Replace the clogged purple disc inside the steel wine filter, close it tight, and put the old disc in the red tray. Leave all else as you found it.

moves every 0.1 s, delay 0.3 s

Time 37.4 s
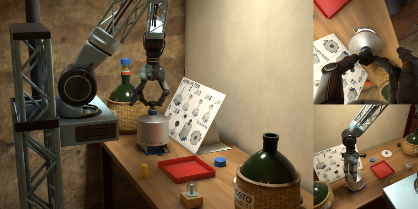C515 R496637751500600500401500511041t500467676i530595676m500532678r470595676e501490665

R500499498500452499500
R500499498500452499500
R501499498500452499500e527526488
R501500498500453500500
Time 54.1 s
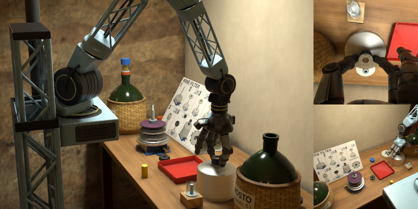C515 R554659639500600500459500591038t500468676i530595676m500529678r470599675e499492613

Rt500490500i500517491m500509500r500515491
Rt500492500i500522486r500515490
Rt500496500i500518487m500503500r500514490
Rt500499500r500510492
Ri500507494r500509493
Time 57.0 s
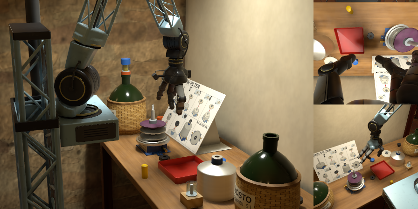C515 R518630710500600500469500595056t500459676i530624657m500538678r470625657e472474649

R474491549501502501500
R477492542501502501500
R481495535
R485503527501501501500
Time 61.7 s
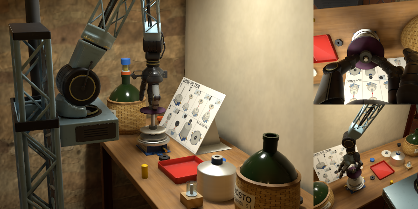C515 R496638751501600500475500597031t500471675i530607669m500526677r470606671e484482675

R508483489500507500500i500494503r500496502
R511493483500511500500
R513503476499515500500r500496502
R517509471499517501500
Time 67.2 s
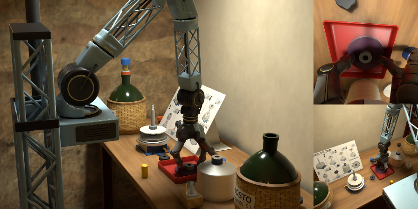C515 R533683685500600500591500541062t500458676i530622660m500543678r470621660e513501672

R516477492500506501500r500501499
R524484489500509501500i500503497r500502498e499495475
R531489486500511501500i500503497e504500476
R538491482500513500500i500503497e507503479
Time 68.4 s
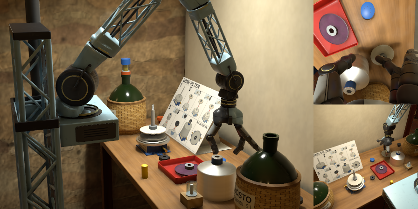C515 R569662667499600500600501497056t500459676i530617663m500538678r470623659e510495647

R527513487500510500500
R520523491500507499500i500504496
R511527496500504499500i500503497
R504523498
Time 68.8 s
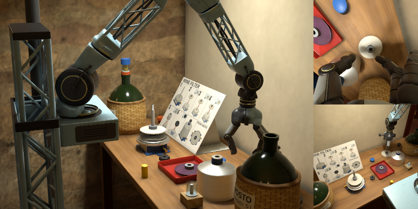C515 R584661659499600501598501478056t500459676i530621660m500538678r470623659e515500644

R501517499
R500511500i500503497
R499506501
R500503500i500503497
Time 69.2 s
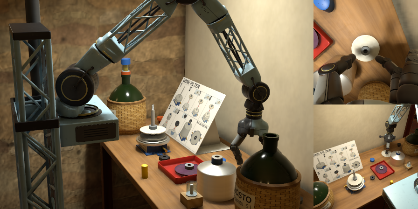C515 R589671657499600501596501473056t500459676i530620661m500538678r470623659e523508644

Ri500503497
Ri500506494
hold
hold
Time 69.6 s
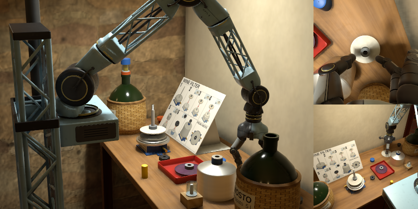C515 R589673657500600501596500473056t500459676i530618663m500538678r470623659e524509644

R499508499
R498516499
R498521499
R499520499
R500517499
R500512499t500502500m500498500r500502498
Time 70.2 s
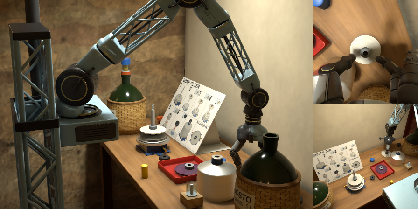C515 R589677657500600501596500473056t500459676i530619662m500538678r470623659e526512644

R499507500t500506500m500495500
R499504500
R500502501t500506500m500495500
Rt500506499m500495500
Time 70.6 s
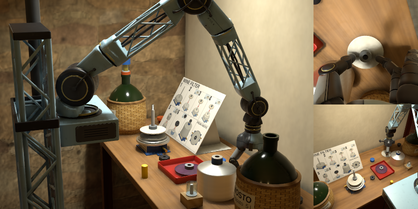C515 R589684657500600501596501473056t500459676i530619662m500538678r470622659e530516645

R500501500t500506499m500495500
Rt500506500m500495500
Rt500505500m500495500
Rt500499500m500495500
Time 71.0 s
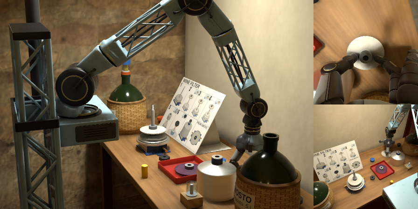C515 R588685657500600501596500473044t500465676i530619662m500533678r470622660e530517645

Rt500499500m500495500
Rm500495500
hold
Rm500499500
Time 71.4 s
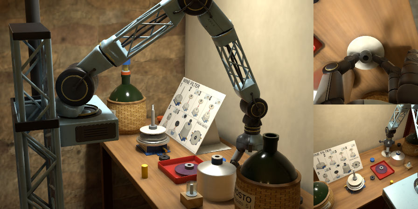C515 R588685657500600501596500473036t500469676i530619662m500528678r470622660e530517645

Rt500506499i500505496m500493498r500502498
Rt500511497i500501499m500485495r500498501
Rt500515496i500496503m500479493r500494504
Rt500513496i500493506r500493505
Rt500513496i500494505r500495504
Ri500496503m500480493r500498501
Ri500496503
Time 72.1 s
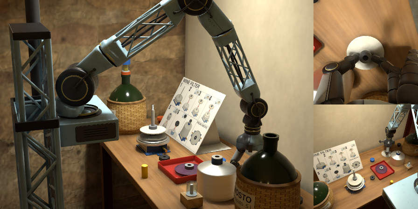C515 R589685657500600501596500473032t500470676i530617664m500525677r470615665e530517645

R499499500
R499492500r500502498
R500483501
R499470502499499500500
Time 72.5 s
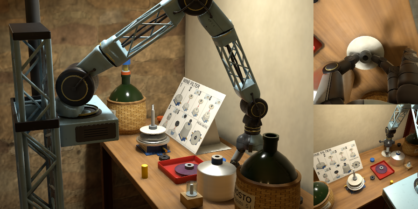C515 R589685657500600501596500473031t500470675i530610669m500525677r470606672e530517645

R498462504499497500500e480475497
R495457509500494500500e476473496
R492458513500491500500e475473499
R488459521500487500500
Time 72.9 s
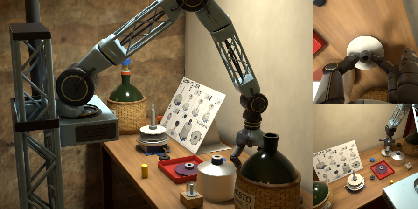C515 R588678657500600500596500473031t500470675i530609670m500525677r470602674e527512645

R485461527500484501500
R483462530500482501500
R482464532500480501500
R481463533500479500500
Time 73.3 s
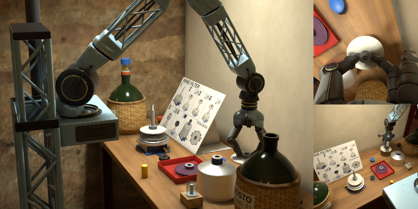C515 R585661663501600500599499486031t500470675i530609670m500525677r470602674e516500645

R481464533500480501500
R481464533500480501500
R480466533500479501500
R476468533500479501500
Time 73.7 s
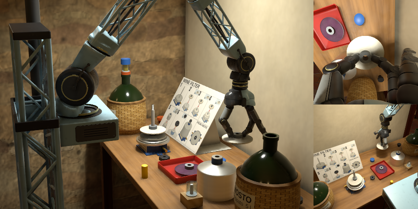C515 R578645676501600500599499515031t500470675i530609670m500525677r470602674e504491647

R473471533500479501500
R471475534501479500500
R469478534501479500500
R466482533500479501500
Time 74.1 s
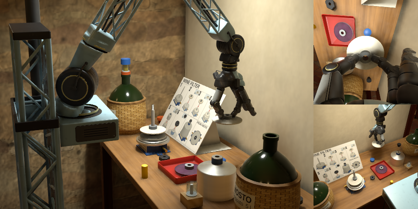C515 R569630690500600499590500544031t500470675i530609670m500525677r470602674e494484649

R464485532500479501500
R462489532500479501500
R459492532500479501500
R459494532500480500500e486495503
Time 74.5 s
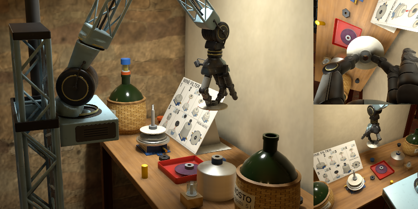C515 R556621704501600500572500570031t500470675i530609670m500525677r470602674e484478652

R458495531501480500500e487496503
R459495530501480501500
R458495531500480501500
R458495531500480501500
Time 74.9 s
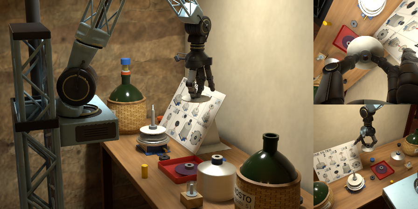C515 R539617718501600499547500588031t500470675i530609670m500525677r470602674e476475654

R458495531500480501500
R459495530501480500500
R461496529501481500500
R465497525500483501500
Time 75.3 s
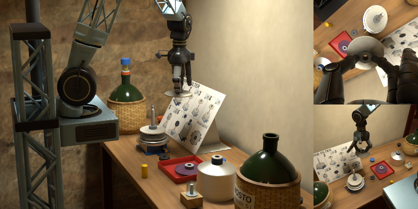C515 R522615732500600500519500598031t500470675i530609670m500525677r470602674e471474657

R470501522500486501500
R475511519500488501500
R479520515501490501500
R487525510501493500500
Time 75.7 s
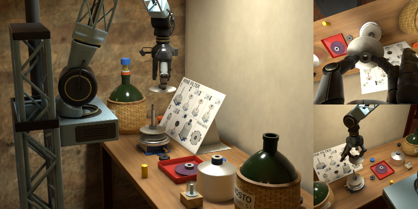C515 R505613744501600500491500600031t500470675i530609670m500525677r470602674e468473661

R493525505
R497520501500499500500
R499515500
R500509499
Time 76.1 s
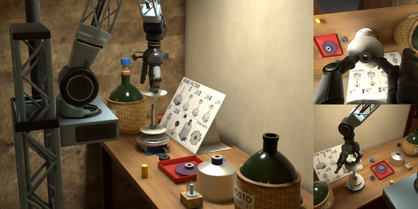C515 R497621751500600500476500597031t500470675i530609670m500525677r470602674e474476666

R500504499
hold
R500500500
hold
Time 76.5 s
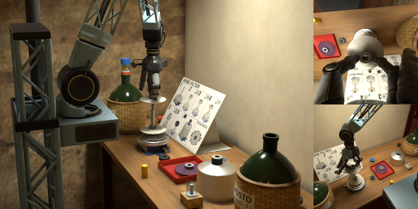C515 R496628751500600500475500597031t500470675i530609670m500525677r470602674e478479670

hold
R501504501
R501509501
R501514501
R500517500
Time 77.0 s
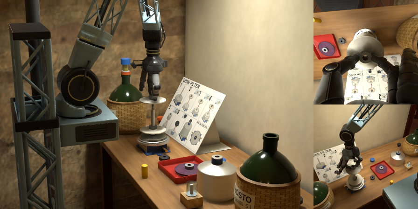C515 R496628751500600500475500597031t500470675i530609670m500525677r470602674e478479670

R500520500e514509509
R500522500
R500523499
R499523499
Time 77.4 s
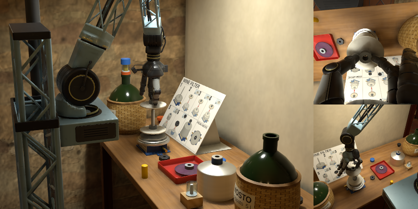C515 R496635751500600500475500597031t500470675i530609670m500525677r470602674e482481673

R500522500
R500522500
R500522500
R500521500
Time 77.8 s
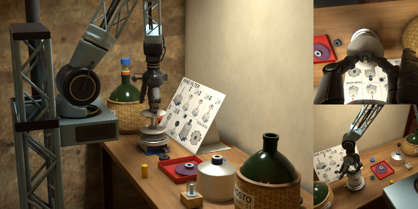C515 R496645751500600500475500597031t500470675i530609670m500525677r470602674e488485678

R500516500
R500511500
R500507500
R500504500
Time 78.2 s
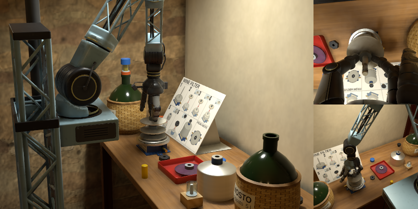C515 R496654751500600500475500597031t500470675i530609670m500525677r470602674e492490684

hold
hold
R500501500t500507498m500490497r500503498
Rt500499500m500499500r500501500
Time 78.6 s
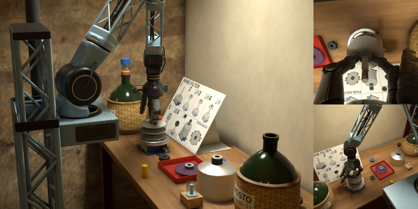C515 R496656751500600500475500597031t500470675i530609670m500525677r470602674e493491687

Rm500501500
R500500500500499501500t500499500
Rm500501500
R501499499t500499500i500501499m500501500
R500492500t500495500i500504497m500506500r500505497
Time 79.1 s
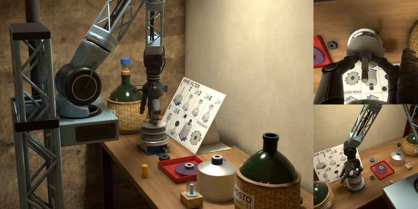C515 R496656751500600500475500597034t500469676i530609670m500526678r470602674e493491687

R500482500501501500500t500490500i500509493m500511500r500513491
R500470500i500511492m500511500r500511493
R500461499500501500500t500495500i500510492m500506500r500513490
R500457500i500508494r500511491
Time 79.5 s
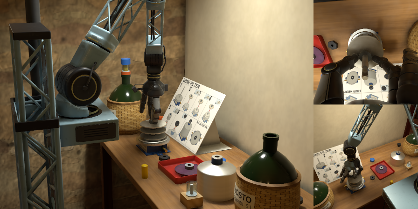C515 R496654752499600500474500597041t500466676i530611668m500530678r470605672e493491686

R500457500r500509492
R502462498i500503497r500508493
R504468494r500505496
R507479486499499500500r500505496
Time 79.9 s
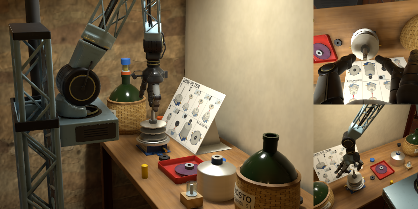C515 R496638751500600501476499597055t500460676i530623659m500538678r470618663e486484676

R511488478i500504496
R516496470500499500500
R520501465500499500500
R524504457500498500500r500502498
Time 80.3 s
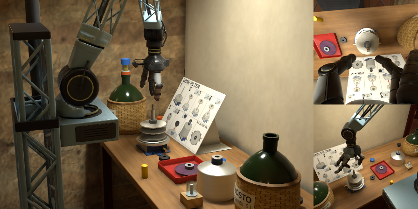C515 R498626747500600500475500597055t500460676i530622660m500538678r470624658e477478667

R527506451500498500500e498496475
R528505447500498500500e497497474
R529505447499498500500
R528506448499497500500
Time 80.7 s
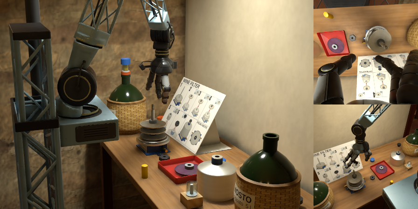C515 R507627731500600501472499596055t500460676i530622660m500538678r470623659e474475659

R528506448
R528505447499498499500r500503497
R528505447499498499500
R528505447499498499500
